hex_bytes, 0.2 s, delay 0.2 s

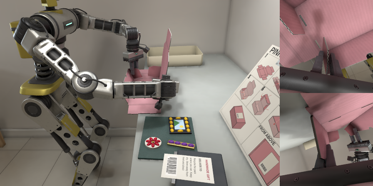R 85 384 874, 1 30 95, -99 -15 6, 3. L -54 397 1084, -1 100 0, -70 0 -72, 17. Base. Camera 1230, -3 44 90, 100 6 0

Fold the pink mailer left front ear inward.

800800800800800800FFF80B8157F88057FA8C7DAF800800800
